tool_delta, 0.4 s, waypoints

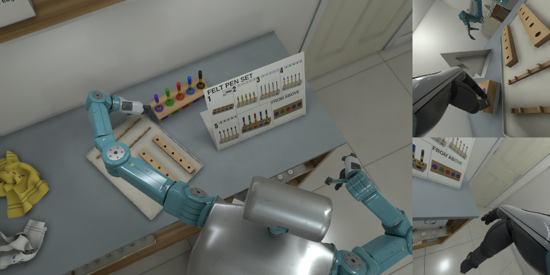R 501 1247 369, -1 100 0, 39 0 92, 96, tips 15 -12 123, 21 106 124, 4 106 125. L -252 1320 659, 33 88 35, -94 28 18, 0, tips 15 -36 124, 17 -53 126, 7 -43 74. Base. Camera 1384, 0 93 38, 100 0 0

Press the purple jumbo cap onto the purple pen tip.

R500500500 L508503530504495505501t500493500i501503499m500500500 B500500500
